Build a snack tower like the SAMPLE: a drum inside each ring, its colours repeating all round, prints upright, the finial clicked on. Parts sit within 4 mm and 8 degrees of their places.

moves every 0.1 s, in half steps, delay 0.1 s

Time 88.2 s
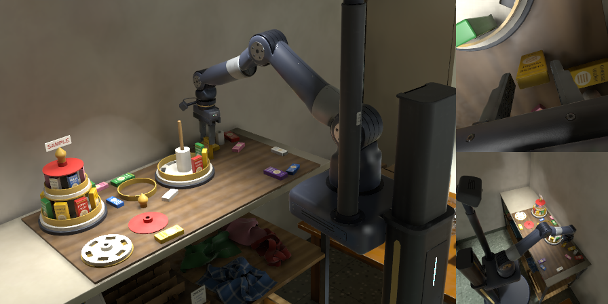C524 R473696720496600498445500583046e526599665

R502498499
hold
hold
R502498499500500500485
hold
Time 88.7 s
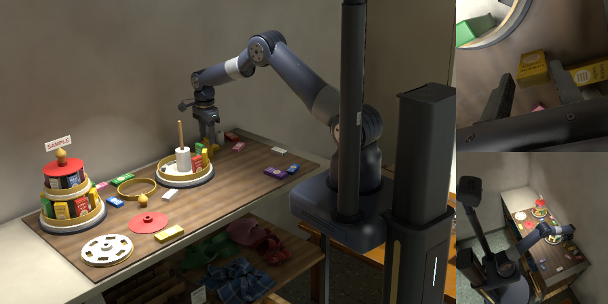C524 R473697720500600500445500583046e525599665

hold
hold
hold
R502486499500498500495
R499470496500494500500
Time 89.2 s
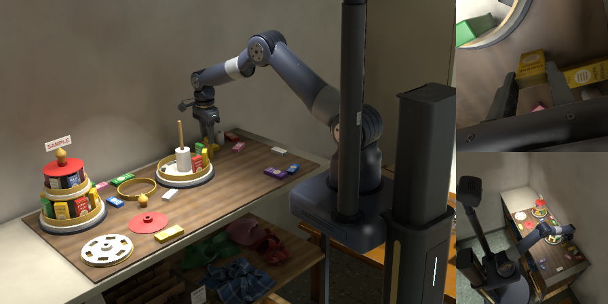C524 R473696720500600500445500583035e525599665

R488450490502478499500
R474434482506462495500
R454436467507444492500
R436446457509432490500
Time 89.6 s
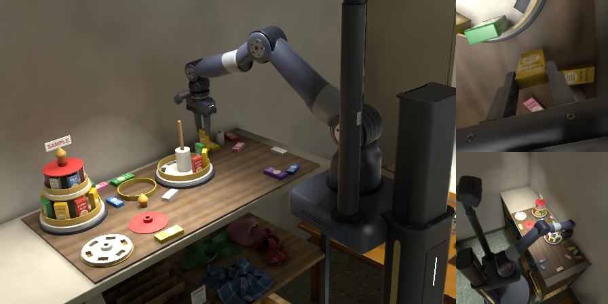C524 R470687718501600502432499574035e525595662

R433470452507432490500
R441488453505436489500
R464506462505448491500
R485516473504460495500
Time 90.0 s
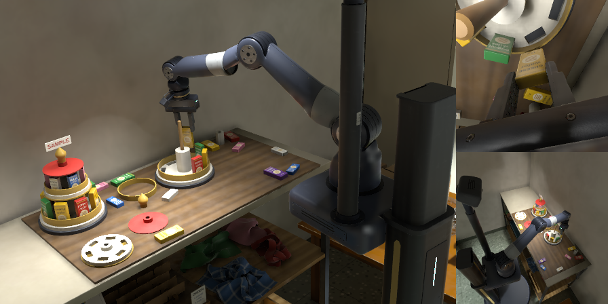C524 R454680707507599510404504526035e517597654

R493516481501472496500
R493510489501484496500
R497504495501492498500
hold
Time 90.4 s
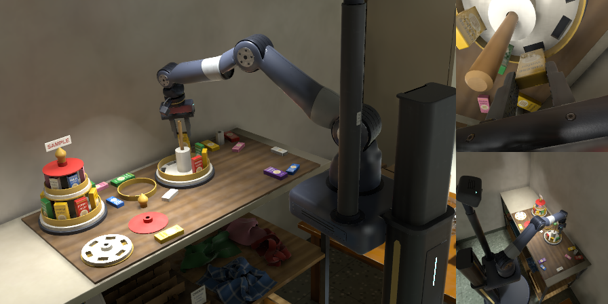C524 R452683704508599513401507508035e514598651

hold
hold
R501514502501502498500
R503528505
